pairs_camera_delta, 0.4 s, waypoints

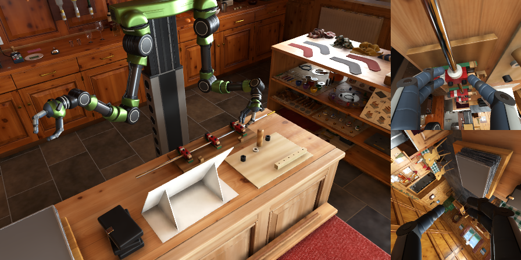R -607 14 1218, -18 86 -47, 65 46 61, 41, tips 0 -30 145, 12 29 147, -12 29 147. L 291 -43 1805, -45 86 24, 35 41 -84, 43, tips 0 31 146, 12 -29 146, -12 -29 146. Base. Camera 1967, -6 -81 -58

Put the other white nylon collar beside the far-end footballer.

R: position x=+0 y=+0 z=+0 rotation rx=+0.3 ry=+0.2 rz=-0.1 grip=-1 thumb thumb_x=+0 thumb_y=+0 thumb_z=+0 index index_x=+0 index_y=+0 index_z=+1 middle middle_x=+0 middle_y=+0 middle_z=+1 | L: position x=-1 y=-8 z=-6 rotation rx=+0.1 ry=+0.1 rz=-0.1 grip=+1 thumb thumb_x=+0 thumb_y=+0 thumb_z=+0 index index_x=+0 index_y=+0 index_z=+0 middle middle_x=+0 middle_y=+0 middle_z=+0 | base forward=+0 left=+0 turn_left=+0.0
